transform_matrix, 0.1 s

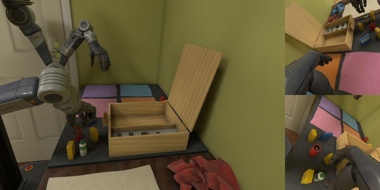R 398 -279 114, -1 0 -100, 32 95 0, 36, tips 15 22 124, 24 73 125, 6 74 125, -10 40 66, -22 39 59. L 437 170 224, 1 0 -100, -61 80 -1, 96, tips 15 12 123, 21 -106 124, 4 -106 125, -13 -107 122, -28 -104 102. Base. Camera 509 -787 469, 19 90 -40, 98 -18 5
right matrix: -0.949 0.316 -0.007 0.398 0.316 0.949 -0.001 -0.279 0.006 -0.003 -1.000 0.114; gripper: 0.036; thumb: 0.015 0.022 0.124; index: 0.024 0.073 0.125; middle: 0.006 0.074 0.125; ring: -0.010 0.040 0.066; little: -0.022 0.039 0.059
left matrix: -0.796 -0.605 0.006 0.437 -0.605 0.796 -0.005 0.170 -0.002 -0.007 -1.000 0.224; gripper: 0.096; thumb: 0.015 0.012 0.123; index: 0.021 -0.106 0.124; middle: 0.004 -0.106 0.125; ring: -0.013 -0.107 0.122; little: -0.028 -0.104 0.102
base: 0.000 0.000 0.000

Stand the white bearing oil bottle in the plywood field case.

right matrix: -0.965 0.262 0.001 0.401 0.262 0.965 -0.002 -0.277 -0.001 -0.002 -1.000 0.107; gripper: 0.042; thumb: 0.015 0.018 0.124; index: 0.024 0.075 0.125; middle: 0.006 0.075 0.125; ring: -0.009 0.040 0.066; little: -0.021 0.039 0.060
left matrix: -0.818 -0.575 -0.003 0.434 -0.575 0.818 -0.003 0.181 0.004 0.000 -1.000 0.223
